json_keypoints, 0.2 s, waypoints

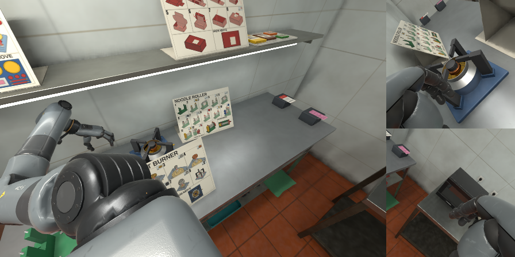R 510 -330 586, 0 0 -100, 100 0 0, 96, tips 17 -13 122, 29 106 123, 6 107 125, -18 107 121. L 9 718 208, -1 1 -100, -99 12 1, 69, tips 17 -4 123, 27 -90 125, 6 -90 124, -13 -41 66. Base. Head 54 43. Camera 98 68 767, 43 60 -68, 81 -58 0
{"right": {"points": [510.4, -329.9, 706.2, 452.4, -330.0, 586.2, 568.4, -329.8, 586.2], "thumb": [16.8, -12.7, 121.9], "index": [29.1, 106.0, 123.5], "middle": [5.6, 107.0, 124.6], "ring": [-18.0, 106.8, 121.1]}, "left": {"points": [9.6, 717.7, 327.9, -35.6, 724.0, 208.3, 53.1, 712.9, 207.6], "thumb": [16.8, -3.7, 123.5], "index": [27.5, -89.6, 124.8], "middle": [5.6, -89.7, 124.2], "ring": [-13.1, -40.6, 66.3]}, "base": [0.0, 0.0, 0.000], "head": [0.951, 0.749]}

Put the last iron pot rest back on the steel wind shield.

{"done": true}
